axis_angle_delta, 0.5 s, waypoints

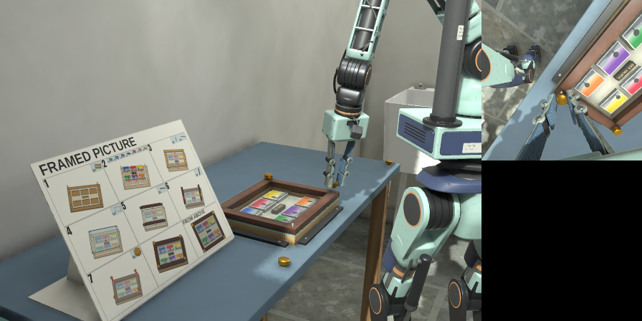R 12 357 78, 16 4 -99, -26 97 0, 23. Base. Camera -1239 781 516, 95 -13 -29, -13 -99 2

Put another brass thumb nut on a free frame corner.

position: 0.0 -0.1 -0.9; rotation: 0.87 -0.45 0.20 0.2; gripper: 1.1
base: 0.0 0.0 0.0
